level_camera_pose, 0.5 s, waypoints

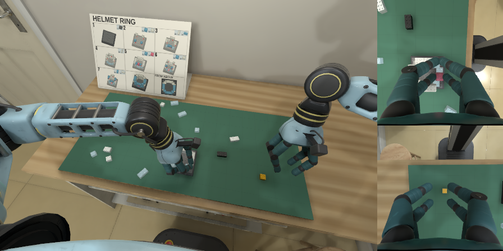R 252 424 186, -7 93 -36, -98 -1 19, 27, tips 19 -22 131, 19 21 131, -19 22 131, -19 -22 131. L -14 487 214, 36 93 -6, -18 0 -98, 0, tips 19 5 131, 19 -8 131, -19 -15 131, -19 13 131. Base. Head 10 53. Camera 1354, 0 80 59, 100 0 0
R563606297493593464402499519027t500500500i500500500m500500500r500500500 L497622304536593494482500402000t500500500i500500500m500500500r500500500 B500500500 E500500

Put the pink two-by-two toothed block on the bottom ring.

R563606297492593464402499519027m500501500 L497623303537593493482500402000t500498498i500504498m500505498r500494498 E501500
